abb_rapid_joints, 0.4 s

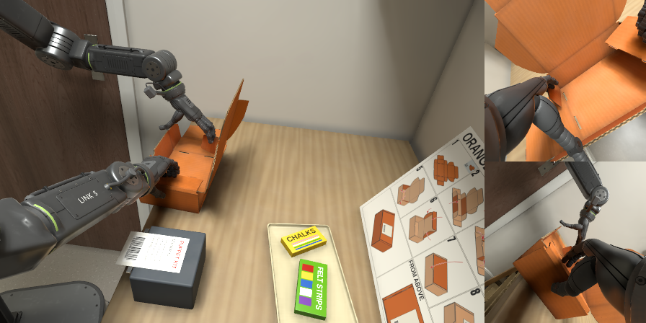R joints 53 43 -96 100 6 -6 32, 470 -34 915, 39 28 -88, 21 90 38, 40, tips 13 13 105, 17 66 106, 4 65 105, -11 60 103, -23 62 92. L joints 28 31 -37 88 43 -63 11, 537 158 911, -17 -9 -98, -92 38 12, 81, tips 13 31 89, 18 -110 90, 4 -110 91, -11 -111 87, -26 -104 71. Torso joints 863. Base. Camera 482 -645 1442, 21 77 -60, 97 -21 7
T_ROB_R: MoveAbsJ [52.7,43.3,-95.7,99.6,5.7,-6.1,32.3], vmax, fine, tool0;
T_ROB_R: g_MoveTo 40.1;
T_ROB_R: Set_thumb [12.5,12.6,104.9];
T_ROB_R: Set_index [17.4,65.8,105.6];
T_ROB_R: Set_middle [3.8,64.9,104.9];
T_ROB_R: Set_ring [-10.6,59.7,102.6];
T_ROB_R: Set_little [-22.7,61.6,92.1];
T_ROB_L: MoveAbsJ [28.2,31.0,-37.4,88.3,43.2,-63.5,10.6], vmax, fine, tool0;
T_ROB_L: g_MoveTo 80.6;
T_ROB_L: Set_thumb [12.8,31.3,89.2];
T_ROB_L: Set_index [17.5,-109.8,89.6];
T_ROB_L: Set_middle [3.7,-110.5,91.0];
T_ROB_L: Set_ring [-10.7,-110.6,87.5];
T_ROB_L: Set_little [-25.6,-104.5,70.8];
Set_torso [863.3];
Set_base [0.0,0.0,0.0];

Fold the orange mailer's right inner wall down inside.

T_ROB_R: MoveAbsJ [52.7,43.4,-95.8,99.6,5.7,-6.0,32.3], vmax, fine, tool0;
T_ROB_R: g_MoveTo 37.9;
T_ROB_R: Set_thumb [11.7,14.3,104.7];
T_ROB_R: Set_index [17.5,64.2,105.5];
T_ROB_R: Set_middle [3.7,65.3,105.0];
T_ROB_R: Set_little [-22.8,62.0,92.1];
T_ROB_L: MoveAbsJ [30.0,29.7,-38.5,85.3,43.9,-66.2,10.2], vmax, fine, tool0;
T_ROB_L: Set_thumb [12.8,30.8,88.7];
T_ROB_L: Set_middle [2.7,-110.2,91.3];
T_ROB_L: Set_ring [-10.0,-110.4,88.2];
T_ROB_L: Set_little [-26.1,-105.1,69.5];
